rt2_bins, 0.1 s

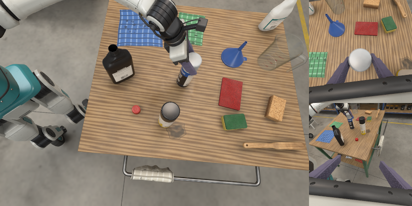R 344 -32 1219, 21 72 -66, 85 -47 -24, 128. L 480 712 1028, 35 38 -85, 74 -67 0, 67. Camera 616 382 1566, -20 20 -96, 65 76 3

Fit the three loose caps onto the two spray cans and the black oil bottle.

0 128 128 128 128 128 128 0 128 128 128 128 128 128 55
